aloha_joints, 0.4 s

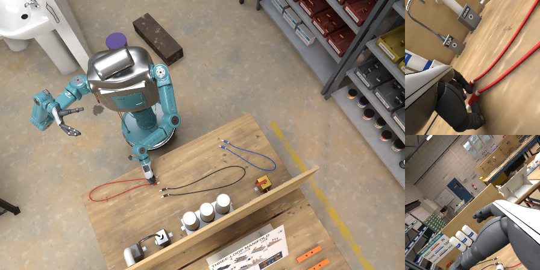R joints 106 47 -25 110 -98 77 -65, 483 -154 570, 21 97 -10, 97 -22 -9, 96, tips 15 -12 123, 21 106 124, 4 106 125. L joints 65 6 -53 78 1 -88 48, 657 77 5, 12 21 -97, -99 -8 -14, 13, tips 17 -27 107, 17 -67 108, 6 -43 74. Torso joints 202. Base. Camera 1201 357 1897, -38 3 -93, 17 98 -3
[1.127, 0.097, -0.932, 1.363, 0.019, -1.532, 0.846, 0.14, 0.017, -0.027, 0.107, 0.017, -0.067, 0.108, 0.006, -0.043, 0.074, 1.854, 0.814, -0.444, 1.924, -1.709, 1.337, -1.136, 1.00, 0.015, -0.012, 0.123, 0.021, 0.106, 0.124, 0.004, 0.106, 0.125, 0.202, 0.000, 0.000, 0.000]

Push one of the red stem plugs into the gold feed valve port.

[1.126, 0.090, -0.920, 1.345, 0.048, -1.568, 0.858, 0.08, 0.018, -0.032, 0.106, 0.018, -0.061, 0.108, 0.006, -0.044, 0.074, 1.854, 0.813, -0.444, 1.924, -1.709, 1.337, -1.136, 1.00, 0.015, -0.012, 0.123, 0.021, 0.106, 0.124, 0.004, 0.106, 0.125, 0.202, 0.000, 0.000, 0.000]
